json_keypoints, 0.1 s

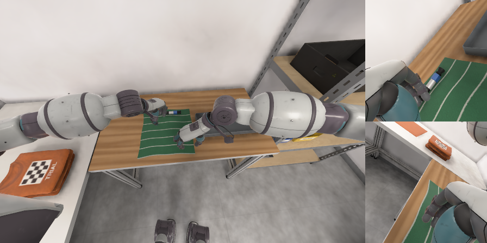R 448 10 867, 1 0 -100, -20 98 0, 48, tips 21 24 153, 30 92 155, 6 92 154. L 584 189 865, 1 1 -100, -96 29 0, 48, tips 21 -24 153, 30 -92 154, 5 -92 155. Camera 186 10 1433, 57 7 -82, 13 -99 0
{"right": {"points": [446.7, 9.7, 986.7, 454.8, -23.5, 866.8, 440.9, 43.0, 866.7], "thumb": [21.3, 23.9, 153.4], "index": [29.8, 92.1, 154.7], "middle": [5.8, 92.4, 154.3]}, "left": {"points": [583.1, 187.7, 985.0, 551.4, 198.8, 864.9, 616.3, 179.4, 865.0], "thumb": [21.0, -23.8, 153.2], "index": [30.3, -92.0, 154.4], "middle": [5.5, -92.0, 154.5]}}

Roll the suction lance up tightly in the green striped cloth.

{"right": {"points": [445.4, 19.4, 977.7, 453.6, -13.5, 857.7, 439.7, 52.9, 857.7], "thumb": [21.5, 23.7, 153.5], "index": [29.8, 92.3, 154.8], "middle": [5.8, 92.9, 154.4]}, "left": {"points": [535.3, 197.6, 984.0, 506.9, 216.6, 864.0, 563.6, 178.9, 864.0], "thumb": [21.1, -23.5, 153.2], "index": [30.3, -92.0, 154.3]}}
